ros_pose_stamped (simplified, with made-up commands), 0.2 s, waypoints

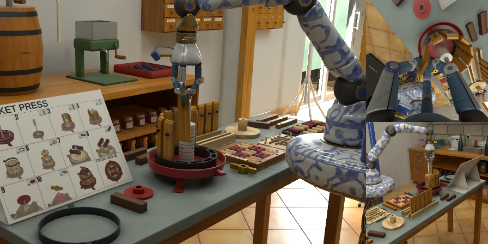R 410 400 283, -1 -1 -100, 44 -90 0, 6, tips 0 -21 146, 7 2 146, -5 3 144. Base. Camera -416 1544 572, 57 -78 -25, -80 -59 4
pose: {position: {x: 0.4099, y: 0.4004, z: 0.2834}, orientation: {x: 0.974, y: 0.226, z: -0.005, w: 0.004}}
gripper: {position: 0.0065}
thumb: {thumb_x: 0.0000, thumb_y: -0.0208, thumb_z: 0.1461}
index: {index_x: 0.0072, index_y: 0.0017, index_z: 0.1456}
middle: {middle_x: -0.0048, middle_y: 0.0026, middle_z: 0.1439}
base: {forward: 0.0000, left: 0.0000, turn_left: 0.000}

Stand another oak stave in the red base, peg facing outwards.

pose: {position: {x: 0.4109, y: 0.4018, z: 0.2421}, orientation: {x: 0.974, y: 0.225, z: -0.002, w: 0.000}}
gripper: {position: 0.0000}
thumb: {thumb_x: -0.0010, thumb_y: -0.0084, thumb_z: 0.1407}
index: {index_x: 0.0010, index_y: -0.0052, index_z: 0.1414}
middle: {middle_x: 0.0038, middle_y: -0.0058, middle_z: 0.1365}
